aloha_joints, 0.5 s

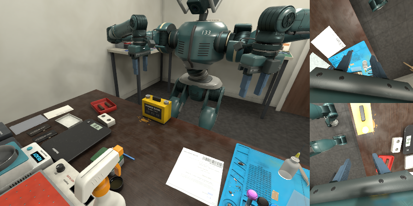R joints 95 44 -78 116 -80 102 -16, 388 -154 221, 0 0 -100, 100 0 0, 60. L joints 134 65 -125 111 -71 90 -91, 403 323 232, 0 0 -100, -76 65 0, 50. Torso joints 313. Base. Camera 950 316 436, -72 -49 -48, -57 82 0
[2.347, 1.136, -2.175, 1.932, -1.243, 1.575, -1.583, 0.46, 1.654, 0.760, -1.361, 2.020, -1.399, 1.786, -0.283, 0.55, 0.313, 0.000, 0.000, 0.000]

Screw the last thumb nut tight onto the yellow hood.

done
